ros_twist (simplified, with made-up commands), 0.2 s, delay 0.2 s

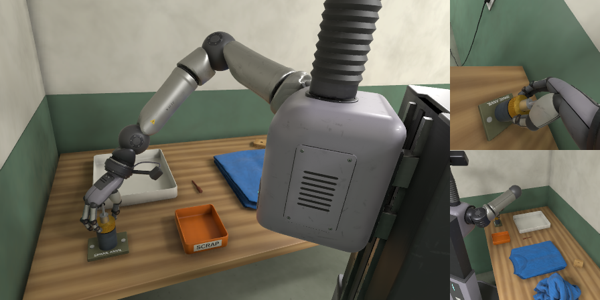R 470 -1 78, -1 0 -100, 38 92 0, 32, tips 5 16 104, 21 59 105, 7 63 106, -9 36 47. Base. Camera 68 414 526, 27 -86 -43, -94 -33 7

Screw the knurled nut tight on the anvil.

twist: {linear: {x: -0.002, y: 0.004, z: 0.001}, angular: {x: 0.01, y: 0.00, z: -0.10}}
gripper: {position: 0.017}
thumb: {thumb_x: 0.000, thumb_y: 0.000, thumb_z: 0.000}
index: {index_x: 0.000, index_y: 0.000, index_z: 0.000}
middle: {middle_x: 0.000, middle_y: 0.000, middle_z: 0.000}
ring: {ring_x: 0.000, ring_y: 0.000, ring_z: 0.000}
cmd_vel: {linear: {x: 0.000, y: 0.000}, angular: {z: 0.00}}
